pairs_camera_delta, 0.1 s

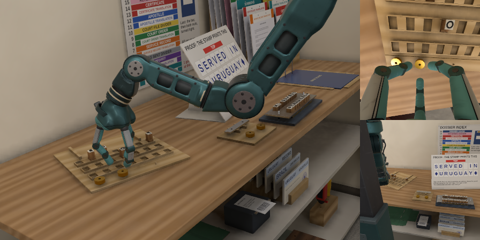R -152 98 1126, 8 94 34, 99 -11 8, 41, tips 0 -28 153, 25 14 152, -25 14 152. Base. Camera 519, -8 -94 -34

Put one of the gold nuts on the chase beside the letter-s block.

position x=+0 y=+5 z=+2 grip=+1 thumb thumb_x=+0 thumb_y=+0 thumb_z=+0 index index_x=+1 index_y=+0 index_z=+0 middle middle_x=+0 middle_y=+0 middle_z=+0 | base forward=+0 left=+0 turn_left=+0.0
